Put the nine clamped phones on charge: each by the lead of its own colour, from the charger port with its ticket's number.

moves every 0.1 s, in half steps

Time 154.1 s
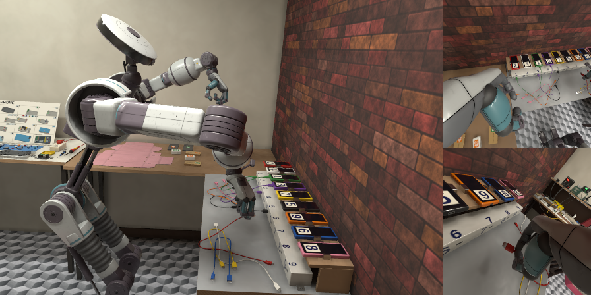C516 R533652554502600498540497408000t524549634i528565636m509556578e508548480 L496568715467580451410458492010t524463633i526420635m509446593e390563764

R463504560500442500500
R463504560500440500500
R461508560502440502500
R459510562502440500500
R458512564502440500500
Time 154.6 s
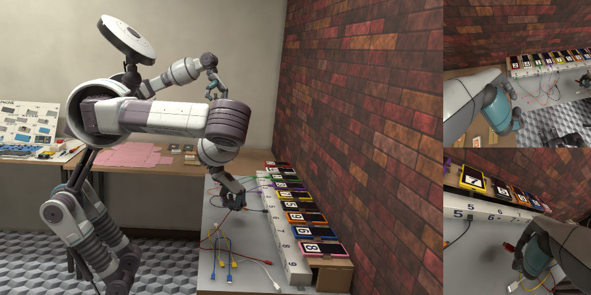C516 R524653569503600499580497440000t524549634i528565636m509556578e512546487 L496568715467580450410458492010t524463633i526420635m509446593e390563764

R454514569502440500500e514494533
R448520571502442500500e518496541
R446524571502444500500
R449526561502456502500
R459526548502470502500
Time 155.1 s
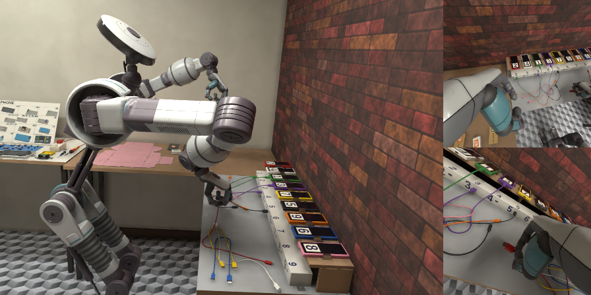C516 R508659589504600501600497493000t524549634i528565636m509556578e517546499 L496568715467580451410458492010t524463633i526420635m509446593e390563764

R470528534502484500500
R481530521500494500500
R491532511
R492534506
R496534504502500500500
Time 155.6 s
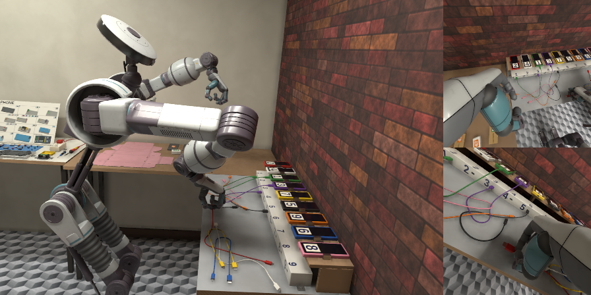C516 R503667595503600501600497500000t524549634i528565636m509556578e519554506 L496568715467580451410458492010t524463633i526420635m509446593e390563764

R500530502
R500518500
hold
hold
hold
Rt504522486i505480486m500499501
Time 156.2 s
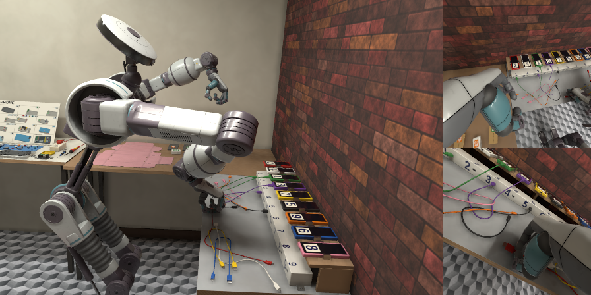C516 R503671595503600502600497500000t524549634i528565636m509556578e519558507 L496568715467580450410458492010t524463633i526420635m509446593e390563764

Rt502511492i502491493m500499506
Rt501498498i500505498m500499510
Rt500493500i499510500m500501510
Rt500491500i498511501m500499509
Rt500493501
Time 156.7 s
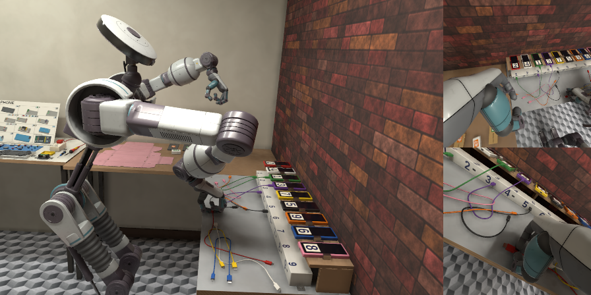C516 R503671595503600502600497500003t524542633i527575635m509555591e519558507 L496568715467580450410458492010t524463633i526420635m509446593e390563764

Rt500497500i500502500
hold
Rt500501500i500499500
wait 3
R500490500
R502468498e498470498
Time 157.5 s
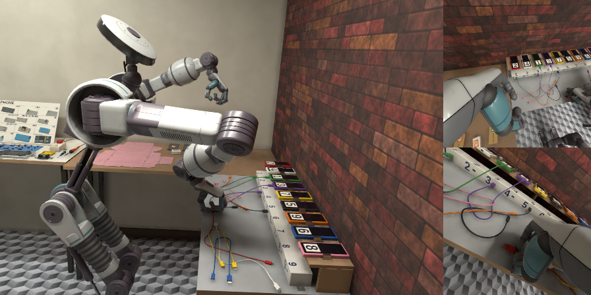C516 R503670595503600502600497500003t524541633i526576635m509554593e519557506 L496568715467580450410458492010t524463633i526420635m509446593e390563764

R503446484500504500500
R508434460500512500500
R508444435500528502500
R512470419500546502500
R511492417498558500500
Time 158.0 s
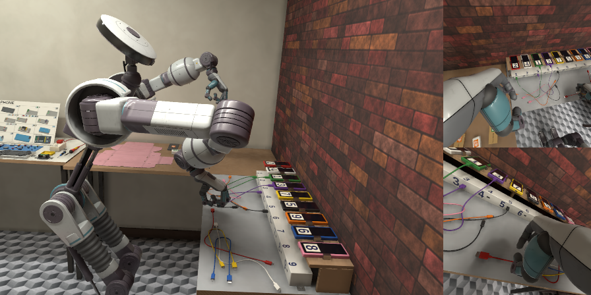C516 R505657582503600502598497480003t524541633i526576635m509554593e515548494 L496568715467580450410458492010t524463633i526420635m509446593e390563764

R510500425498560500500e486524467
R510500433498560500500e486524473
R509500437498562500500e488522473
R507502440498562500500
R507500444498562500500
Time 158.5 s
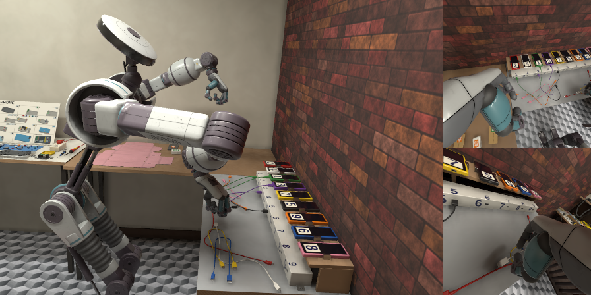C516 R508656562503600500568498427003t524541633i526576635m509554593e510554483 L496568715467580450410458492010t524463633i526420635m509446593e390564764

R509500445498562500500
R507500446498560500500e485514477
R507500448498560500500e491486486
R509500451498560500500e491482484
R509500451498560500500
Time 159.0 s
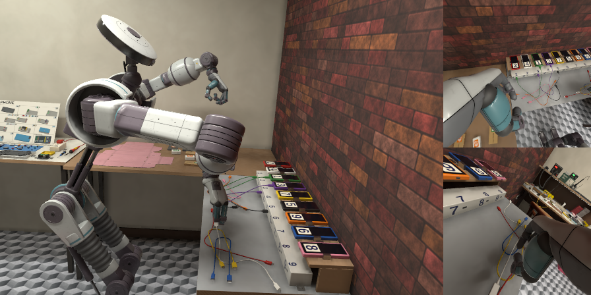C516 R510656549502600499523498403003t524541633i526576635m509554593e506555476 L496568715467580450410458492010t524463633i526420635m509446593e390563764

R509500451498562502500e478508465
R509500449498562502500e482484473
R509498449500560500500e480476473
R509498451500560500500e474490463
R509498451500560500500
